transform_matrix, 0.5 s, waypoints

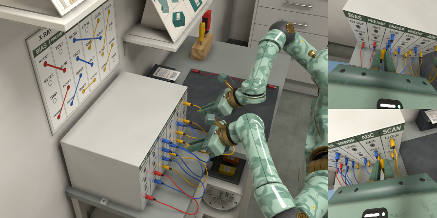R 551 79 1047, 76 -1 -65, -1 -100 0, 12. L 526 286 1070, 77 1 -64, 0 -100 -1, 12. Base. Camera 314 1051 1891, 29 -71 -65, -93 -38 0
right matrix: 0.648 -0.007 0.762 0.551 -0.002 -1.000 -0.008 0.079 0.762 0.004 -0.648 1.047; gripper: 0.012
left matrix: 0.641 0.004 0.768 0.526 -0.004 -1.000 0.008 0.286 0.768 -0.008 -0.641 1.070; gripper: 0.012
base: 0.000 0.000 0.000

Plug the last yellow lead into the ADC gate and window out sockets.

right matrix: 0.645 0.005 0.764 0.587 0.004 -1.000 0.004 0.110 0.764 0.000 -0.645 1.027; gripper: 0.000
left matrix: 0.640 0.007 0.769 0.526 -0.005 -1.000 0.014 0.299 0.769 -0.013 -0.640 1.070; gripper: 0.000
base: 0.000 0.000 0.001
